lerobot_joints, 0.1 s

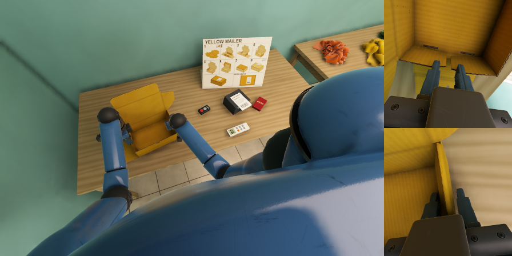R joints -14 2 95 -6 -67 12, 553 -117 39, 52 3 -86, 5 -100 0, 31. L joints -10 18 87 0 -105 -77, 536 131 80, 1 0 -100, -100 -4 -1, 29. Torso joints 724. Base. Camera 87 -27 831, 43 -20 -88, -42 -91 0
{"right_j1.pos": -14.4, "right_j2.pos": 2.3, "right_j3.pos": 94.9, "right_j4.pos": -6.3, "right_j5.pos": -66.8, "right_j6.pos": 12.4, "right_grip.pos": 33, "left_j1.pos": -10.4, "left_j2.pos": 18.1, "left_j3.pos": 87.2, "left_j4.pos": 0.1, "left_j5.pos": -105.1, "left_j6.pos": -77.2, "left_grip.pos": 30, "t1.pos": 723.8, "forward.pos": 0.0, "left.pos": 0.0, "turn_left.pos": 0.0}

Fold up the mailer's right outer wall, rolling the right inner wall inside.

{"right_j1.pos": -14.3, "right_j2.pos": 2.4, "right_j3.pos": 94.9, "right_j4.pos": -6.5, "right_j5.pos": -67.0, "right_j6.pos": 12.3, "right_grip.pos": 8, "left_j1.pos": -10.3, "left_j2.pos": 18.1, "left_j3.pos": 86.2, "left_j4.pos": 0.1, "left_j5.pos": -104.5, "left_j6.pos": -77.0, "left_grip.pos": 31, "t1.pos": 723.4, "forward.pos": 0.0, "left.pos": -0.1, "turn_left.pos": 0.0}
